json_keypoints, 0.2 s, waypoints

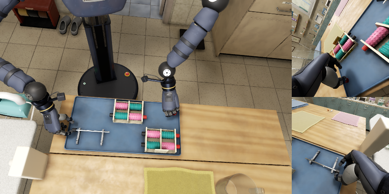R 531 -243 73, 0 46 -89, 93 -34 -17, 15, tips 15 25 125, 15 68 126, 6 43 74, -10 40 66, -21 39 60. L 578 211 70, 10 28 -95, -94 35 0, 15, tips 15 -26 124, 15 -68 125, 7 -44 74, -10 -40 66, -21 -39 60. Camera 856 -84 937, -39 22 -89, 31 95 10
{"right": {"points": [531.5, -297.4, 179.5, 515.0, -236.8, 75.7, 547.7, -248.6, 69.6], "thumb": [15.3, 25.3, 124.6], "index": [15.2, 67.9, 125.8], "middle": [6.4, 43.3, 74.2], "ring": [-9.7, 40.1, 65.8], "little": [-21.4, 39.0, 59.7]}, "left": {"points": [565.5, 176.9, 184.8, 561.1, 217.2, 70.5, 594.1, 205.0, 70.4], "thumb": [15.1, -25.7, 124.2], "index": [14.9, -68.2, 125.4], "middle": [6.5, -43.6, 73.8], "ring": [-9.8, -40.4, 65.8], "little": [-21.0, -38.7, 59.8]}}

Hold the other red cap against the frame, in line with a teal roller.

{"right": {"points": [530.7, -297.1, 178.8, 514.5, -236.2, 75.2, 547.2, -248.1, 69.1], "thumb": [15.4, 25.2, 124.6], "index": [15.0, 67.9, 125.8], "middle": [6.1, 43.2, 74.5], "ring": [-9.8, 39.8, 66.2], "little": [-20.8, 39.0, 58.9]}, "left": {"points": [552.2, 172.8, 156.3, 562.9, 253.3, 66.1, 596.4, 241.1, 66.3], "thumb": [15.4, -25.8, 124.2], "index": [15.6, -68.2, 125.4], "middle": [6.4, -43.8, 73.7], "ring": [-9.8, -40.4, 65.5], "little": [-21.4, -39.8, 58.5]}}
